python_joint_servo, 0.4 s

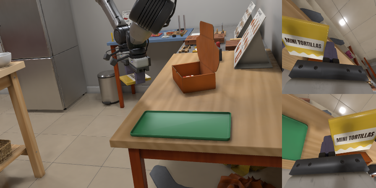R joints -41 4 -74 84 -39 -69 77, -188 85 115, -1 6 -100, -11 99 6, 0. L joints -67 33 -38 105 -34 -39 76, -203 213 116, 0 -7 -100, -10 99 -7, 0. Torso joints 640. Base. Camera -417 -1005 469, 19 92 -35, 96 -24 -12
right.servo_j([-0.707, 0.065, -1.296, 1.472, -0.673, -1.212, 1.352])
right.gripper.move(0.000)
left.servo_j([-1.161, 0.574, -0.664, 1.836, -0.596, -0.675, 1.333])
left.gripper.move(0.000)
torso.move(0.640)
base.move(0.000, 0.000, 0.000)

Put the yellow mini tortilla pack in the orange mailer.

right.servo_j([-0.707, 0.063, -1.298, 1.472, -0.672, -1.207, 1.353])
left.servo_j([-1.159, 0.574, -0.667, 1.839, -0.592, -0.672, 1.331])
base.move(0.007, 0.012, -0.014)
